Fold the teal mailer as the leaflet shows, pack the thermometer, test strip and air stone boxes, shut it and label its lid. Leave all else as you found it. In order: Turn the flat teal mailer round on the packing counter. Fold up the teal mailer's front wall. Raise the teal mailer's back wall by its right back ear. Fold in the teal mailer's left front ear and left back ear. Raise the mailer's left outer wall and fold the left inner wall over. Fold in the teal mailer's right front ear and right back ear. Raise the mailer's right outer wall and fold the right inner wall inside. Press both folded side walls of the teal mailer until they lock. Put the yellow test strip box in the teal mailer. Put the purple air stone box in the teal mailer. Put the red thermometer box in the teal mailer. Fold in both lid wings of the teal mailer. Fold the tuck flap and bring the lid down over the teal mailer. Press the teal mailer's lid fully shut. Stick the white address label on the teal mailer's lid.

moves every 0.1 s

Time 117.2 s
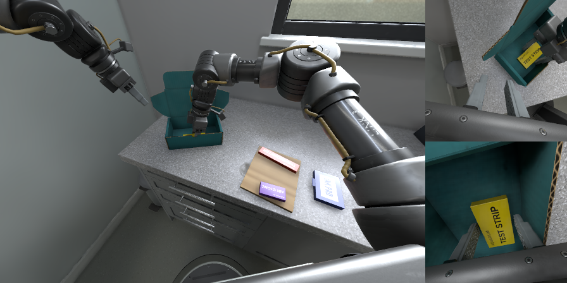C544 R481605363476597497514500401059e550527334 L438563367532591527568498427030e390497288 E492544

R500487500
R500474500
R500458499e497471489
R502448496500497500500
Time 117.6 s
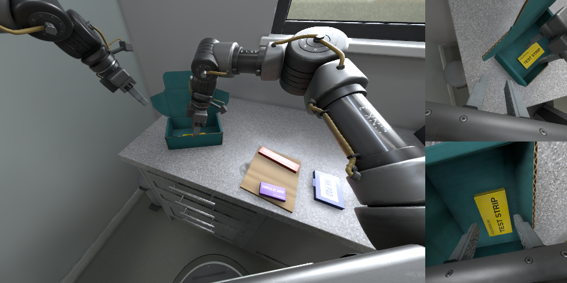C544 R481598363476597497514500401059e550521332 L438563367532591527568498427030e390497288 E492544

R511454486498485500500
R521469476497473500500
R529486470496466500500
R531497468495464500500
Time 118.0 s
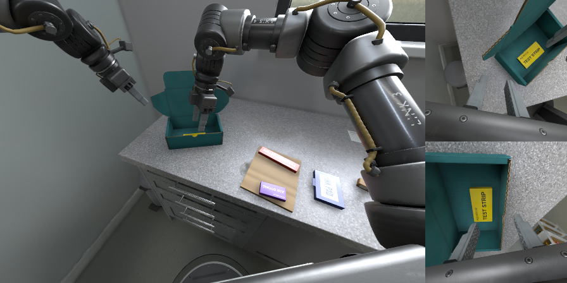C544 R488582355479597487543497410059e555510328 L438563367532591527568498427030e390496288 E492544

R531502468495463500500
R531503467495462500500
R532502468496462500500e512485492
R533502468496462500503e509483490
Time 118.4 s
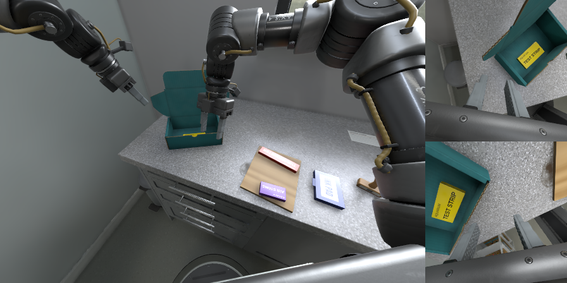C544 R500582342489596473582493443059e561505326 L438563367532591527568498427030e390496288 E492544

R533502468495463500500e507483489
R533502468495463500500
R532502469495462500500
R532501470496462500500
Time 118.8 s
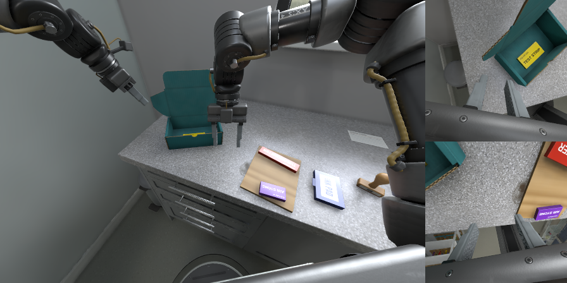C544 R513583330505594465599492492062e564499321 L438563367532591527568498427030e390496288 E492544

R532501471496463500500
R533501471496463500500
R533502471495463500500
R532502472495463500500e502483486
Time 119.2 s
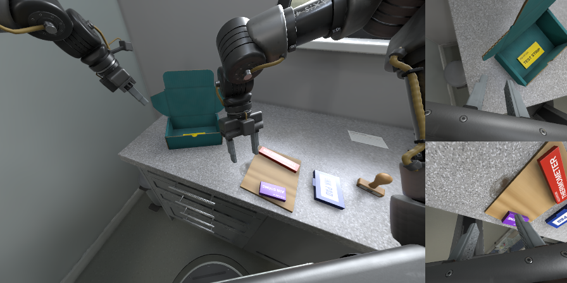C544 R524584320520592467593493536062e565492317 L438563367532591527568498427030e390496288 E492544

R531502473496463500500e502483485
R531501473496463500500e504484485
R530501474496465500500e505487487
R528501476496468500500e506489488
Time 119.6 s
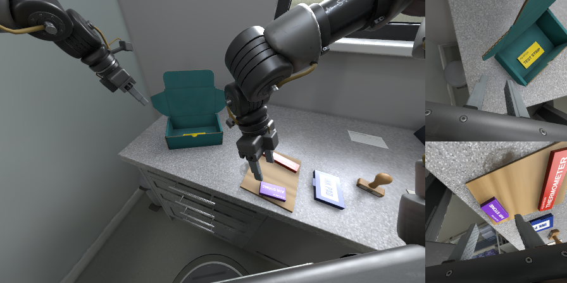C544 R538584307537590478558497581062e567486311 L438563367532591527568498427030e390496288 E492544

R522501482497474500500e505491491
R515501487497481500500e503494494
R507500493498491500500
R502500497499497500500
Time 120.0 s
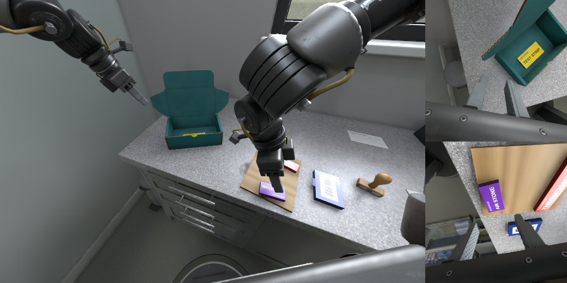C544 R545585302542590485533500594062e568484308 L438563367532591527568498427030e390496288 E492544

hold
hold
R500511500
R501523500500500500503
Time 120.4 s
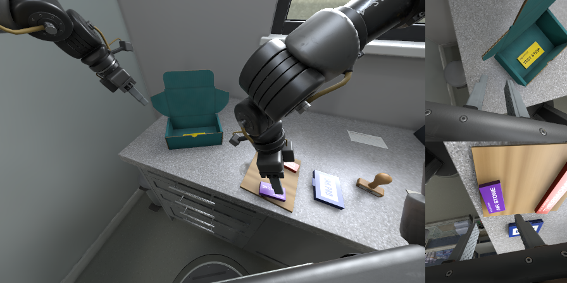C544 R545588302542590485533500594062e568485309 L438563367532591527568498427030e390496288 E492544

R501531501
R500533501
R500530500
R500525499e490517514
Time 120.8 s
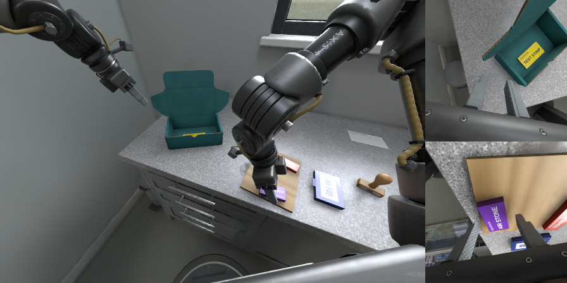C544 R545600301542590485533500594065e563494318 L438563367532591527568498427030e390496288 E492544

R500514500
hold
hold
R500500499501500501497
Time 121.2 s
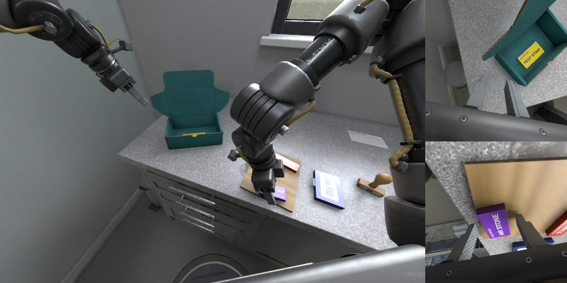C544 R545602302542590486533500594065e562496320 L438563367532591527568498427030e390496288 E492544

R500500499501500500496
R500500500500500500500
R500500500500500500497
hold
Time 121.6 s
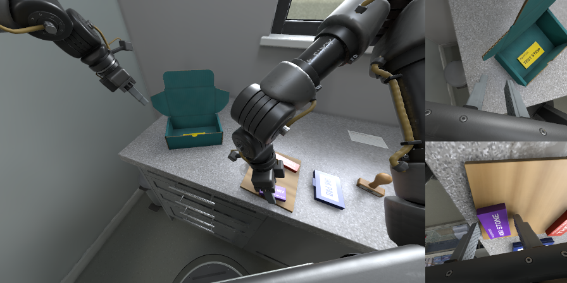C544 R545602302542590486533500594058e562496320 L438563367532591527568498427030e390496288 E492544

R500500500500500500497
hold
R500500500500500500497
hold
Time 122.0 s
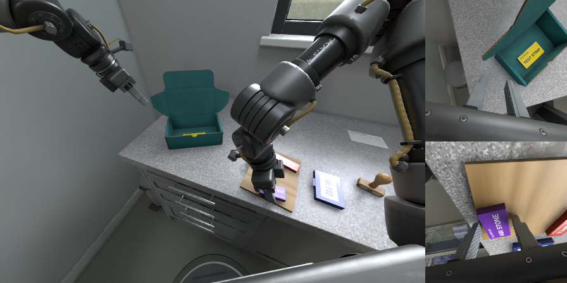C544 R545602302541590486533499594052e562496320 L438563367532591527568498427030e390496288 E492544

R500500500500500500497
hold
R500500500500500500497
hold
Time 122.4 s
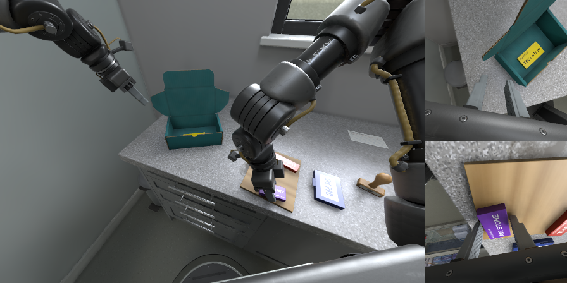C544 R545602302541590486533500594046e562496320 L438563367532591527568498427030e390496288 E492544

R500499499500500500497
hold
R500500500500500500497
hold
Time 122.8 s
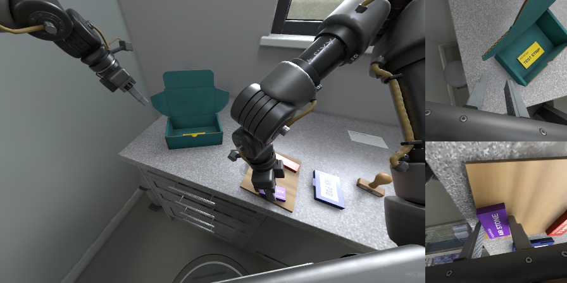C544 R545602302542590486533500594040e562496320 L438563367532591527568498427030e390496288 E492544

R500500500500500500497
hold
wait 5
R501489500
R500476500500501500500
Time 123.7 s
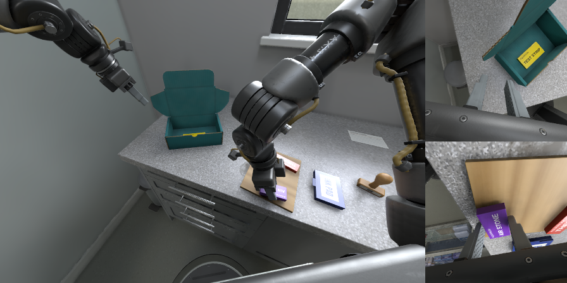C544 R545600301542590486533500594040e562495319 L438563367532591527568498427030e390496288 E492544

R498459502500503500500
R495450504500507500500e517467469
R486455512500518500500e512477477
R476469519500528500500e503492492
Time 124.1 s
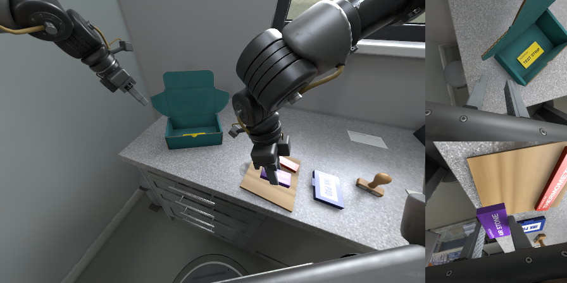C544 R541583305538590480548500588040e569484309 L438563367532591527568498427030e390496289 E492544

R471484525499535500500e497506506
R470494527499536500500
R470499527500536500500
R470501526500536500500
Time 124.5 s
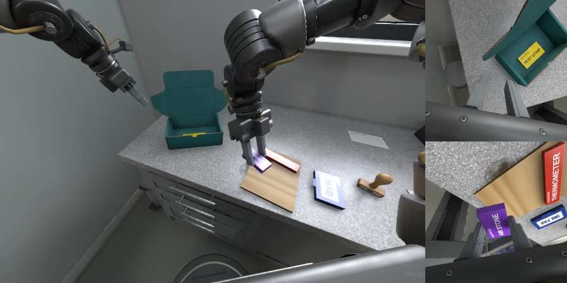C544 R529580315524590463584500554040e568488313 L438563367532591527568498427030e390496288 E492544

R469501526500536500500
R469501527500536500500
R469501528501536500500
R469502528501536500500
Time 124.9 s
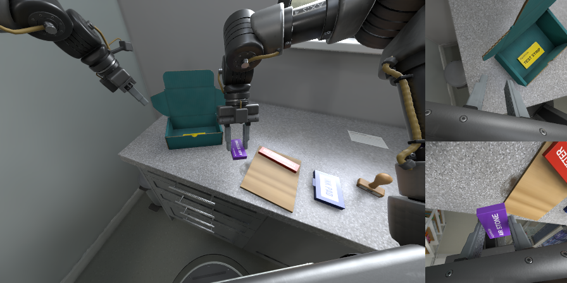C544 R517580326503590456600500506040e568497320 L438563367532591527568498427030e390496288 E492544

R469501528500536500500
R470501528500535500500
R469501529500535500500
R469501530501535501500
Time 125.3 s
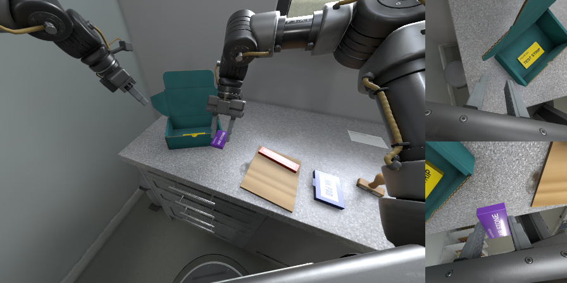C544 R506581336485590459593499464040e569507326 L438563367532591527568498427030e390496288 E492544

R469501531501536501500
R470500531501537501500e502518509
R470500531500537500500e498515507
R470500531500536500500
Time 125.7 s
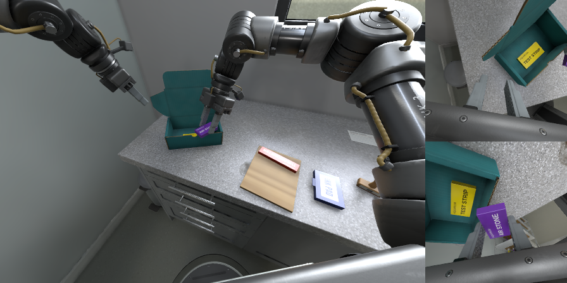C544 R492581351465590474559499419040e569514330 L438563367532591527568498427030e390496288 E492544

R470501531500535501500
R471505531501535501500
R477519526501529500500
R484533518501521500500
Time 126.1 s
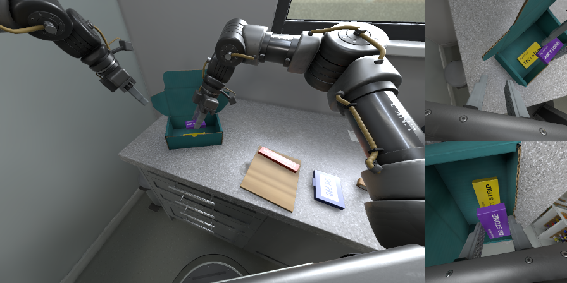C544 R482586362457590491519500402040e566521333 L438563367532591527568498427030e390496288 E492544

R491539510501511500500
R497534504
R500525500
R500518499500500500500
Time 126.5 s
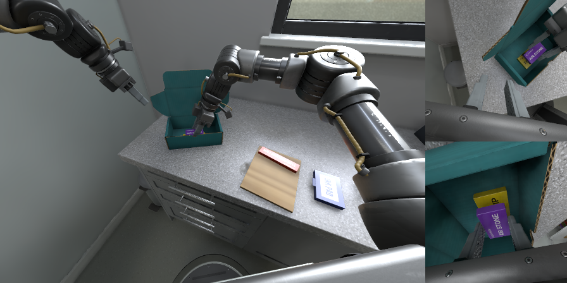C544 R481598364457590495513500401040e565530336 L438563367532591527568498427030e390496288 E492544

R500509499
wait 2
R500500500
hold
R500500500500500500510
hold
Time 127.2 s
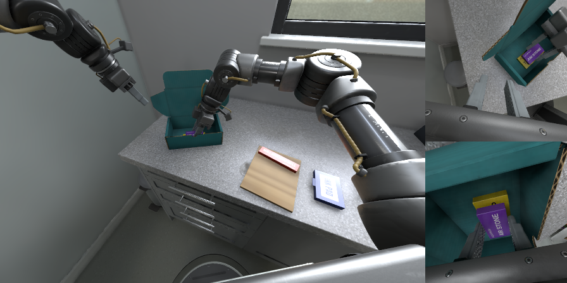C544 R481600364457590494513500401040e565532337 L438563367532591527568498427030e390496288 E492544

hold
hold
hold
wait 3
R500494500
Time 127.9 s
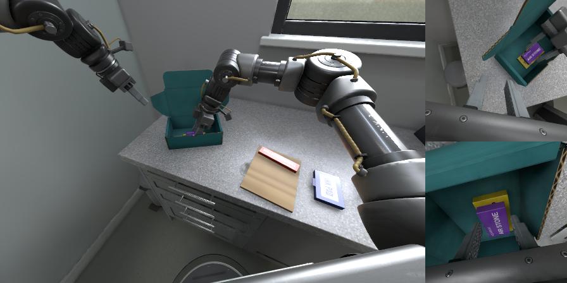C544 R481600364457590494513500401050e565532337 L438563367532591527568498427030e390496288 E492544

R500484499e500487497
R502469499500499500500e501477494
R504456498501496500500e501470491
R513456493501489500500 L500500499
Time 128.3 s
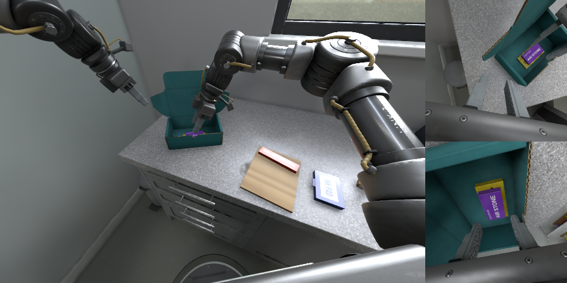C544 R482587363457590494517501401050e565524334 L438563367532591527568498427030e390496288 E492544

R526471487502478499500
R537488483503469499500
R541498482504465499500
R542502482504465499503
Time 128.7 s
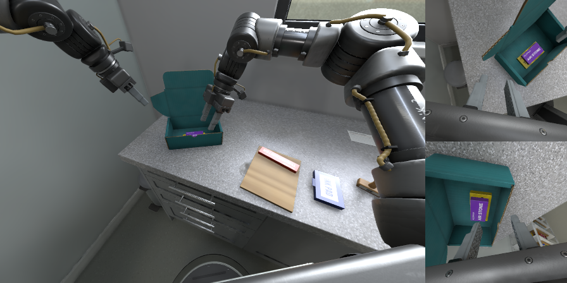C544 R496582356463591481555505417050e572516331 L438563367532591527568498427030e390496288 E492544

R542502482504465498500
R542502482504465498500e511479488
R542502482504465498500
R543502483503465498500
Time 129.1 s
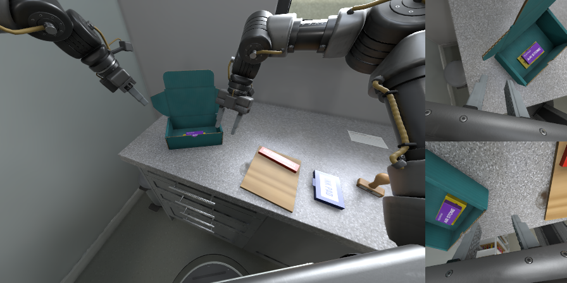C544 R511583350475593473584507447053e577509327 L438563367532591527568498427030e390496288 E492544

R543503483503465498500
R542503484504465499500
R542502484504465499503
R543502484504464498500
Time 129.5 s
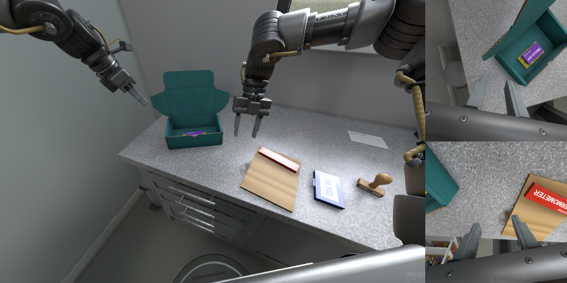C544 R530584343493595469600507499054e581502321 L438563367532591527568498427030e390496288 E492544

R542502485504465498500
R542502485504465498500
R542502486504465498500
R541502486503466498500e519491486
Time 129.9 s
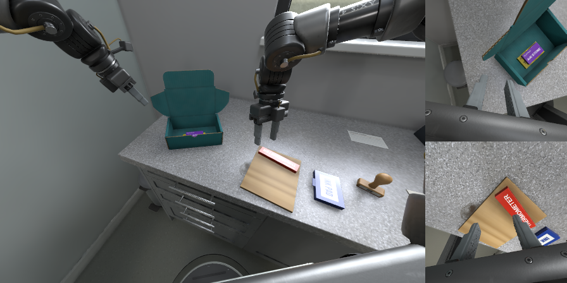C544 R547585337509597476589503546056e585495315 L438563367532591527568498427030e390496288 E492544

R539502487503468499500
R532502490503473499500
R524501493502480499500
R514500495501487499500
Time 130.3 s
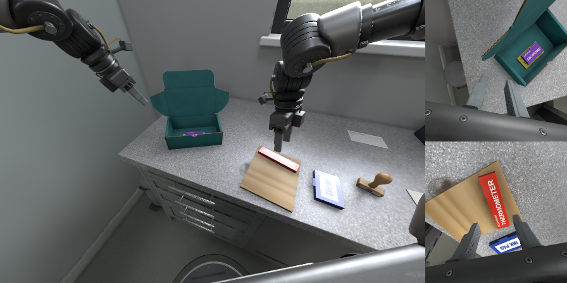C544 R558585333517597483570501572056e593493310 L438563367532591527568498427030e390496288 E492544

R506500498
hold
hold
hold
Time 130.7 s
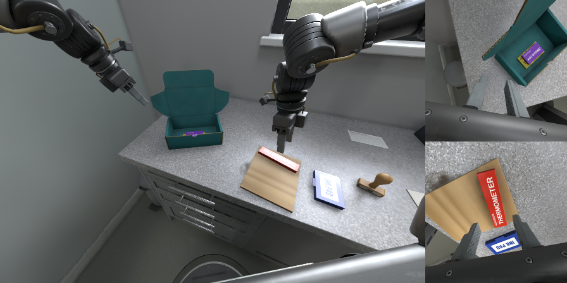C544 R560585333518597484566500575056e594492309 L438563367532591527568498427030e390496288 E492544

R499510500500500500503
R499521501
R499531502
R499533502
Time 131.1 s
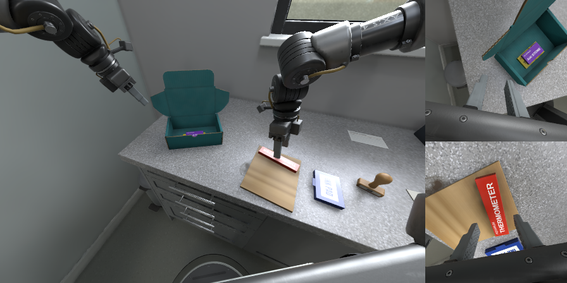C544 R559594333518597484566500575059e594496313 L438563367532591527568498427030e390496288 E492544

R499531501e503525518
R500524500e504522514
R500514499e503513508
hold
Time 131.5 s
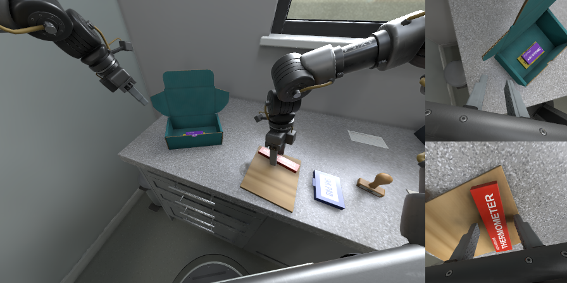C544 R559603333518597484566500575059e594505319 L438563367532591527568498427030e390496288 E492544

hold
R500500500500500500497
R500500500500500500496
hold
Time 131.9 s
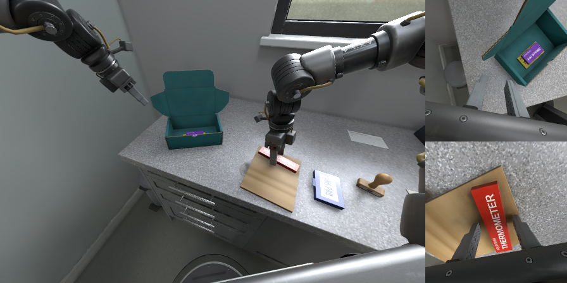C544 R559603333518597484566500575055e595505319 L438563367532591527568498427030e390496288 E492544

R500499500500500500497
hold
R500500500500500500497
hold
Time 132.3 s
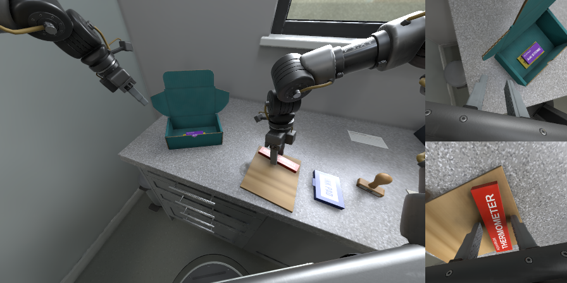C544 R559603333518597484566500575049e595505319 L438563367532591527568498427030e390496288 E492544

R500500500500500500497
hold
R500500500500500500497
hold
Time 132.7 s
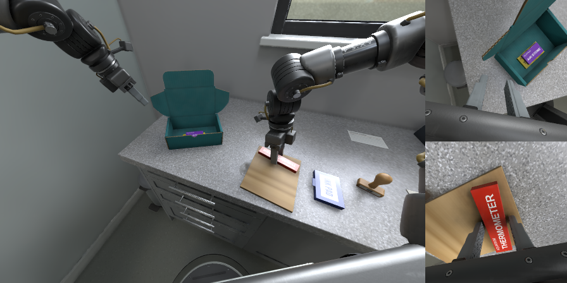C544 R559603334518597484566500575043e595505319 L438563367532591527568498427030e390496288 E492544

R500500500500500500497
hold
R500499499500500500497
hold
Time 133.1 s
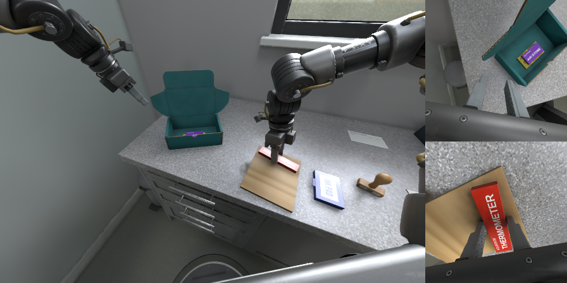C544 R559603333518597484566500575037e595505319 L438563367532591527568498427030e390496288 E492544

R500500500500500500497
hold
R500500500500500500497
hold
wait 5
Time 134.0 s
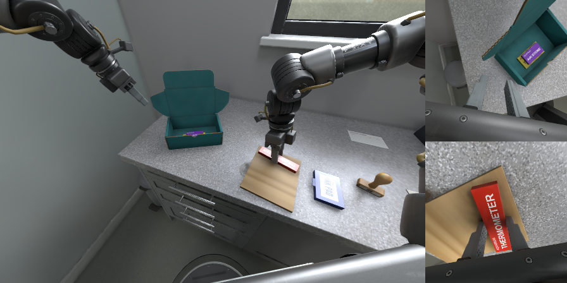C544 R559603333518597484566500575033e595505319 L438563367532591527568498427030e390496288 E492544

R500489500
R500475500500501500500
R497458501501503500500
R491449502500508500500
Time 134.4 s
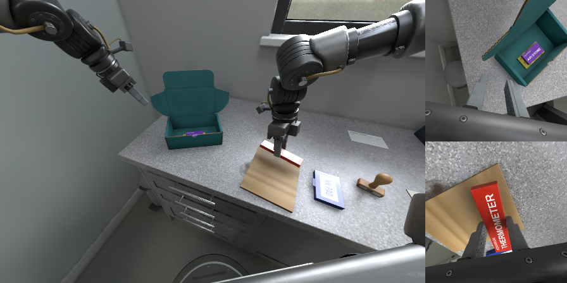C544 R559594334518597484567500574033e595500315 L438563367532591527568498427030e390496288 E492544

R477455507500518500500
R464470512500529500500e473487500
R456486515499536500500e467493506
R455495516499538500500e469500510
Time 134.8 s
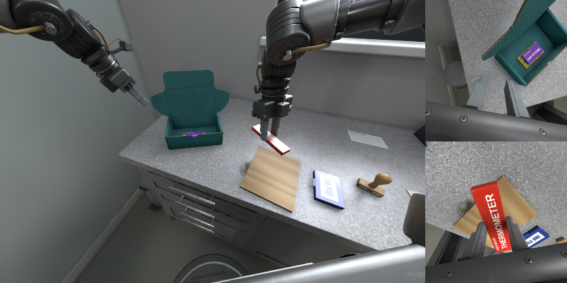C544 R544580338510597478591500541033e586493314 L438563367532591527568498427030e390496288 E492544

R455499515500537500500
R455500515500537500500
R456501516500537500500
R456502517500537500500
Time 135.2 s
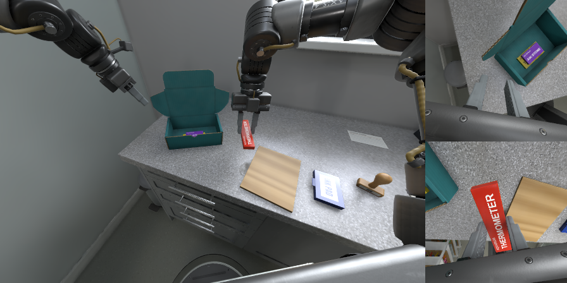C544 R526580345498597476599500490033e577498320 L438563367532591527568498427030e390496288 E492544

R455501517501537500500
R456501516501537500500
R456500516500537501500
R456501517500537501500e479514510
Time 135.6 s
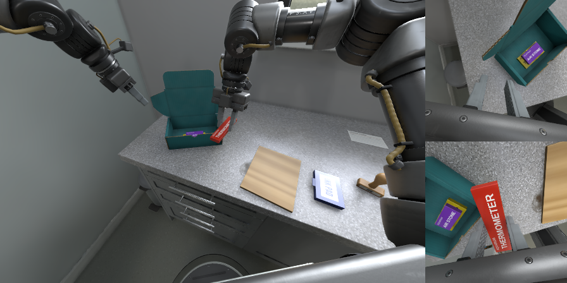C544 R511581351488597479585500448033e569505325 L438563367532591527568498427030e390496288 E492544

R456501518500537500500e476507505
R456501518500537500500e475506503
R455500518501537500500
R457503517501537500500
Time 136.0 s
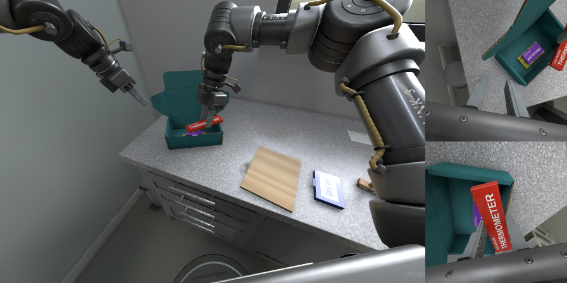C544 R493581358479597488549500413033e558508327 L438563367532591527568498427030e390496288 E492544

R463514515500532501500
R470526513500526501500
R482533509500516500500
R493532504
